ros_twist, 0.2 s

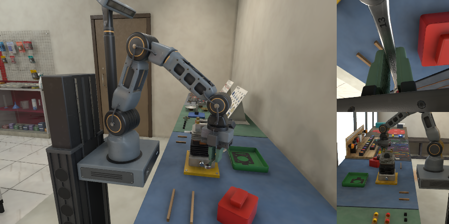R 446 -111 149, 0 -1 -100, 91 -42 0, 12. Base. Camera 382 -715 456, -16 96 -25, 99 17 1

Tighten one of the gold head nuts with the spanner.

twist: {linear: {x: 0.073, y: 0.099, z: 0.172}, angular: {x: 0.01, y: 0.01, z: 1.29}}
gripper: {position: 0.000}
cmd_vel: {linear: {x: 0.000, y: 0.000}, angular: {z: 0.00}}
